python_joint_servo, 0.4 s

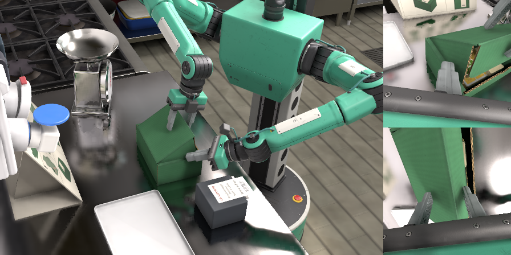R joints 127 9 -121 88 -64 74 10, 616 -12 136, 20 -13 -97, -81 54 -24, 52. L joints 116 38 -132 99 22 19 77, 674 75 93, 34 -85 -40, -93 -37 0, 0. Torso joints 527. Base. Camera 1703 711 1115, -68 -42 -60, -56 83 5
right.servo_j([2.222, 0.154, -2.109, 1.532, -1.121, 1.290, 0.177])
right.gripper.move(0.052)
left.servo_j([2.028, 0.671, -2.305, 1.721, 0.393, 0.323, 1.342])
left.gripper.move(0.000)
torso.move(0.527)
base.move(0.000, 0.000, 0.000)

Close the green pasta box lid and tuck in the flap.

right.servo_j([2.230, 0.137, -2.133, 1.546, -1.164, 1.270, 0.205])
left.servo_j([2.028, 0.659, -2.322, 1.719, 0.388, 0.319, 1.348])
